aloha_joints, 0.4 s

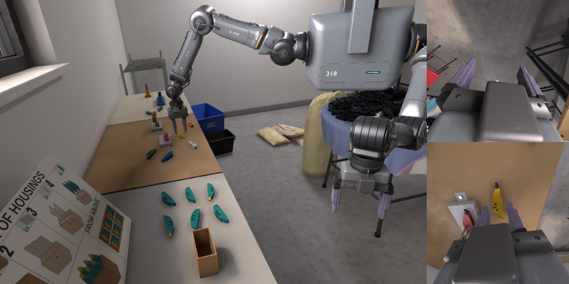R joints -11 118 -92 89 15 29 -119, 17 -759 38, 0 1 -100, -58 82 0, 40. L joints 35 -15 -27 77 11 -114 20, 547 -20 73, 0 0 -100, 0 -100 0, 94. Torso joints 419. Base. Camera 1158 -165 532, -85 -31 -41, -31 95 -8
[0.613, -0.254, -0.477, 1.338, 0.199, -1.997, 0.349, 1.00, -0.199, 2.061, -1.598, 1.556, 0.258, 0.500, -2.076, 0.43, 0.419, 0.000, 0.000, 0.000]

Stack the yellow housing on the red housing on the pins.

[0.613, -0.253, -0.477, 1.338, 0.199, -1.998, 0.349, 1.00, -0.200, 2.049, -1.595, 1.550, 0.255, 0.493, -2.077, 0.43, 0.419, 0.000, 0.000, 0.000]
